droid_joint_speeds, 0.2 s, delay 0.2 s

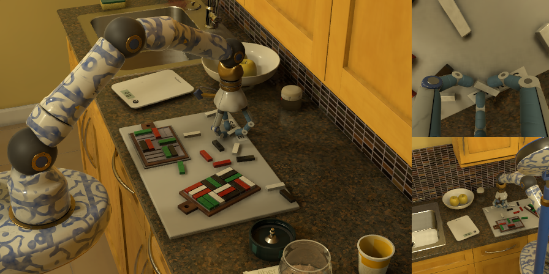R joints -15 44 -1 74 1 62 -13, 604 141 16, 0 -1 -100, 89 45 0, 28, tips 0 -22 132, 19 11 132, -19 11 133. Torso joints 524. Base. Camera 12 -1372 1056, 27 79 -54, 94 -33 -1

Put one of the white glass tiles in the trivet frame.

[0.00, 0.00, 0.00, 0.00, 0.00, 0.00, 0.00, 0.89, 0.000, 0.008, 0.000, -0.007, -0.006, 0.000, 0.012, -0.005, 0.001, 0.000, 0.000, 0.000, 0.00]
